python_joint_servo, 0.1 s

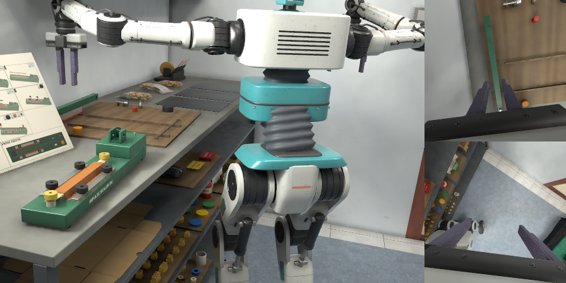R joints 106 81 -83 113 -78 110 -138, 360 -399 198, 0 0 -100, -13 -99 0, 128. L joints 73 93 -61 67 86 -102 -52, 307 700 140, 0 0 -100, -43 -90 0, 34. Torso joints 326. Base. Camera -1278 571 428, 92 -23 -30, -23 -97 5
right.servo_j([1.841, 1.405, -1.443, 1.975, -1.369, 1.913, -2.408])
right.gripper.move(0.128)
left.servo_j([1.282, 1.628, -1.069, 1.170, 1.504, -1.773, -0.900])
left.gripper.move(0.034)
torso.move(0.326)
base.move(0.000, 0.000, 0.000)

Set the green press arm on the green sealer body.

right.servo_j([1.842, 1.404, -1.443, 1.975, -1.368, 1.914, -2.406])
left.servo_j([1.252, 1.643, -1.104, 1.187, 1.538, -1.716, -0.895])
